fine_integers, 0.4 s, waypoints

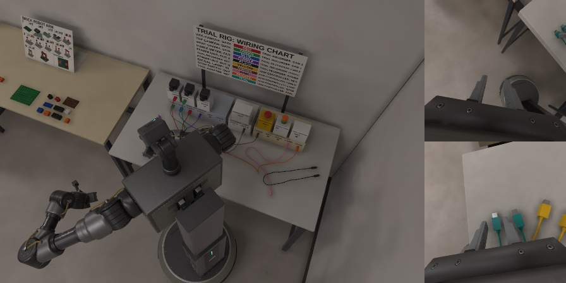R 524 -53 36, 43 26 -87, 53 -85 0, 34. L 391 341 209, 34 -16 -93, -42 -91 0, 36. Base. Camera -461 200 1874, 38 -29 -88, -63 -78 -1
52372,-5342,3619,-27916,-7999,-7512,3356,39141,34132,20880,29340,-6511,5690,3576,0,0,0

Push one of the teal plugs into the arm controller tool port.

52461,-5406,1931,-27910,-7990,-7540,3356,39179,34138,20874,29338,-6510,5687,3576,0,0,3
